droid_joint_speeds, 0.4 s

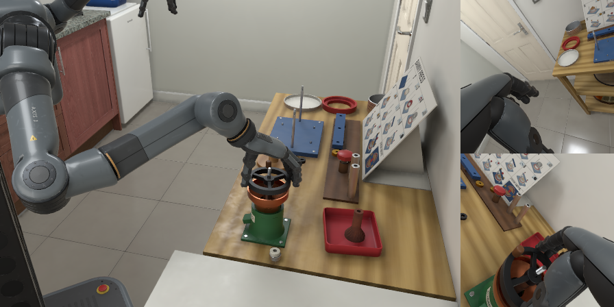R joints -15 51 12 118 35 -67 31, 491 -484 158, 6 0 -100, 95 -30 6, 96, tips 17 -8 123, 29 104 124, 6 105 125, -17 100 121. L joints 25 64 1 129 60 -98 40, 525 303 375, 0 0 -100, -100 0 0, 96, tips 17 13 122, 29 -106 123, 6 -107 125, -18 -107 121. Torso joints 753. Camera 27 -1182 705, 40 77 -50, 88 -47 -1

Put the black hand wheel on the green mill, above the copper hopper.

[0.03, 0.05, 0.02, 0.02, 0.05, -0.09, 0.01, 0.00, 0.001, -0.022, -0.009, 0.002, 0.013, -0.009, 0.000, 0.009, -0.006, -0.003, 0.015, -0.003, 0.00, 0.00, 0.00, 0.00, 0.00, 0.00, 0.00, 0.00, 0.000, 0.000, 0.000, 0.000, 0.000, 0.000, 0.000, 0.000, 0.000, 0.000, 0.000, 0.000, 0.000]
